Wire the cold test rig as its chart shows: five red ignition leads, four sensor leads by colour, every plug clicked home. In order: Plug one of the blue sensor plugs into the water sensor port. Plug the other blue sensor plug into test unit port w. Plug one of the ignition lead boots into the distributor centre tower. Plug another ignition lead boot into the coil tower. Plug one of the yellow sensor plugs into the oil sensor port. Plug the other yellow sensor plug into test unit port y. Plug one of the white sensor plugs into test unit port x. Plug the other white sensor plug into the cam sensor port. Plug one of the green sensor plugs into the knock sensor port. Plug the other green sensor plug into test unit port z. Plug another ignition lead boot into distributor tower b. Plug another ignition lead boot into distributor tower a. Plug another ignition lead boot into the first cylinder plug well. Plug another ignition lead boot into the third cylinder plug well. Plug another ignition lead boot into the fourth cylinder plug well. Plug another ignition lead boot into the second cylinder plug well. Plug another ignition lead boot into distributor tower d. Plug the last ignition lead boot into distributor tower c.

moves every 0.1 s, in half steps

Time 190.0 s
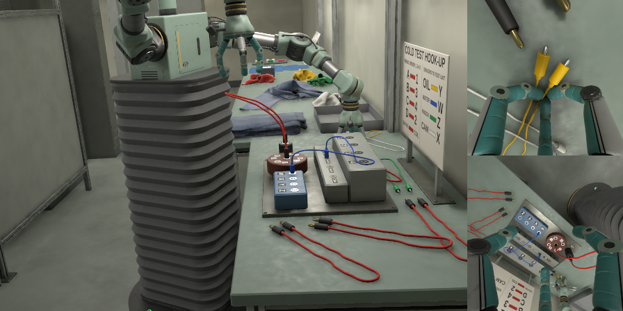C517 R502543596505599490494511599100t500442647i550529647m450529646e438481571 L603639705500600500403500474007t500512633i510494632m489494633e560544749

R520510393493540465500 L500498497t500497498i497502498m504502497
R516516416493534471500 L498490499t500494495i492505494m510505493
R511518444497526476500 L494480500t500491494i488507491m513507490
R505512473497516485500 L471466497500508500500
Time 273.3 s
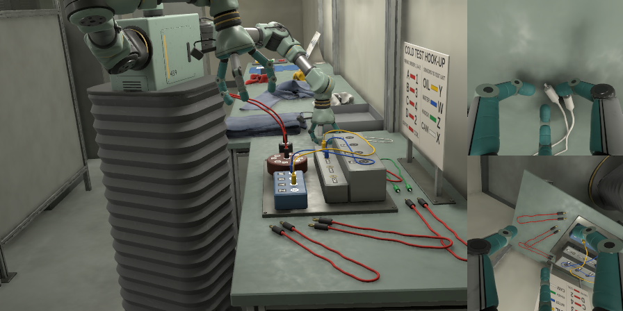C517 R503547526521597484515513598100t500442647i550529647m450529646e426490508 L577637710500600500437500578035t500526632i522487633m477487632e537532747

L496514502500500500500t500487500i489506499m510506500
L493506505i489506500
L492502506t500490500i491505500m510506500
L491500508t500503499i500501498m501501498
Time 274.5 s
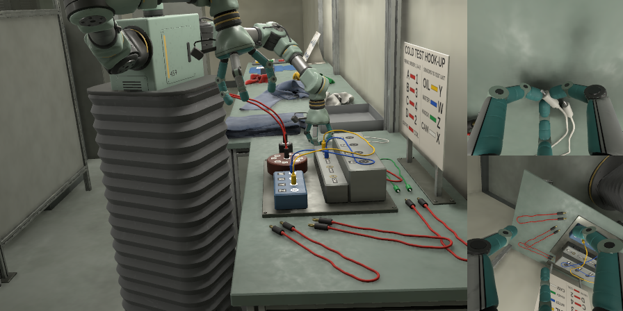C517 R503547526520597484515513598100t500442647i550529647m450529646e426490508 L570635708500600500438500578012t500516632i510493631m489493631e534531750

L420494456500504500500
L418498454500504500500
L418504454500504500500
L421506457
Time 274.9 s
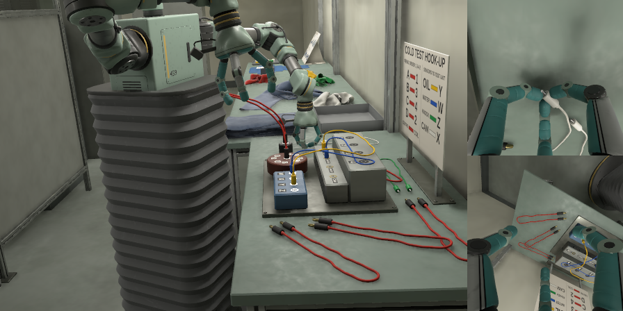C517 R503547526521597484515513598100t500442647i550529647m450529646e426490508 L558635701500600500440500580011t500516632i510493631m489493631e534532750

L442506469
L467502483499502502500t500491495i498506498m502506498
hold
hold
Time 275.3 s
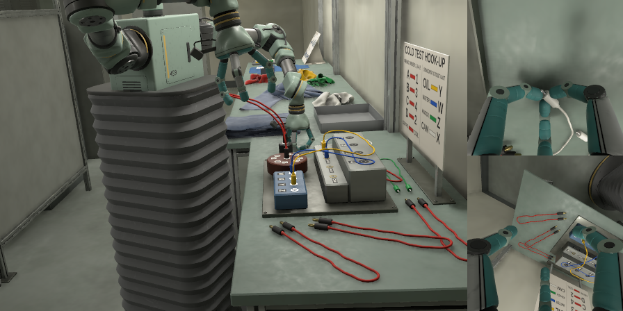C517 R503547526521597484515513598100t500442647i550529647m450529646e426490508 L551636697500600500441500580011t500516632i510493631m489493631e534533749

hold
hold
hold
L488504495
L482510490t500493496i498504498m502504499
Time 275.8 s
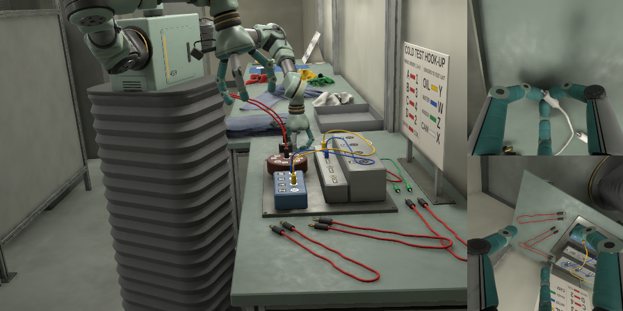C517 R503547526521597484515513598100t500442647i550529647m450529646e426490508 L550637697500600500441500580011t500516632i510493631m489493631e534533749

L482512490t500498498i499502499m500502499
Lt500501500i501500500m499500500
L494500498t500502500i502499500m498499500
Lt500503500i503498500m497498500
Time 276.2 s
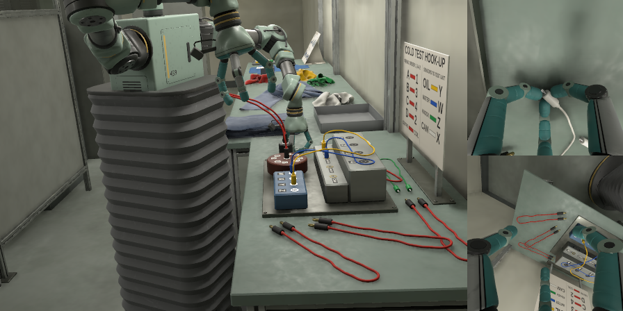C517 R503547526521597484515513598100t500442647i550529647m450529646e426490508 L549638695500600500441500581014t500518633i511493632m488492631e535534748

Lt500504500i504498500m496498500
Lt500507500i509495501m492496501
Lt500505500i508496501
Li506497501m494497501
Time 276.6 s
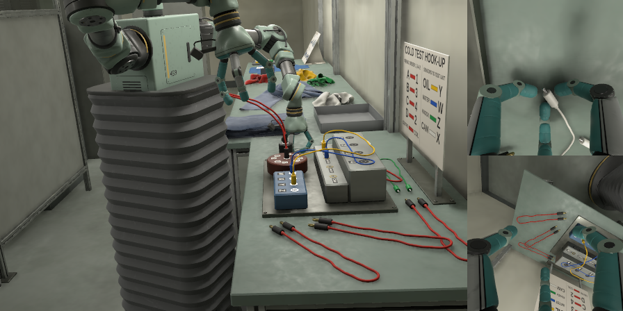C517 R503547526521597484515513598100t500442647i550529647m450529646e426490508 L548638695500600500441500581031t500525633i519488632m481488632e535534748

hold
Li502500500
hold
L499494502i501500500
L499478502
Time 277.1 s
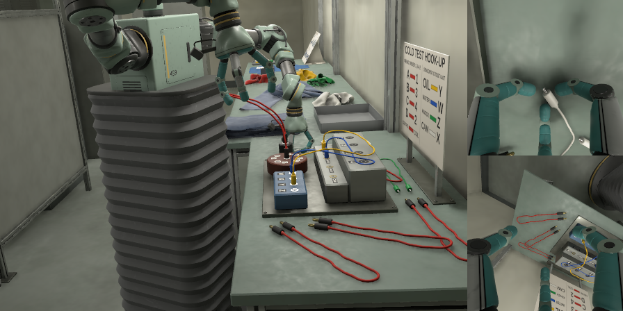C517 R503547526521597484515513598100t500442647i550529647m450529646e426490508 L548638696499600500441500581034t500525633i522488633m478487633e535534748

L499460502t500496500i497502500m503502500
L497444500500496500500t500497499i497502499m503502499
L499436502497490503500t500497500i497501500m502502500
L500428506495472509500t500498499i496502498m503502498
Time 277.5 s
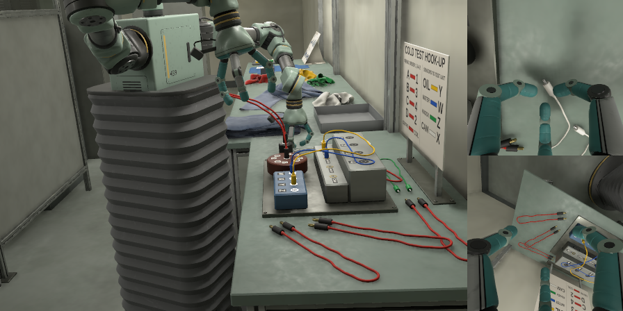C517 R503547526521597484515513598100t500442647i550529647m450529646e426490508 L548630696499600499438500579028t500522632i519489632m481489632e533531751

L504422508491456516500t500495497i492504495m508505495
L507426511490442521500t500500499i498501499m502501499
L508436515491438523500t500497499i496503498m505503498
L510450516492436528500t500502502i504498503m496498503
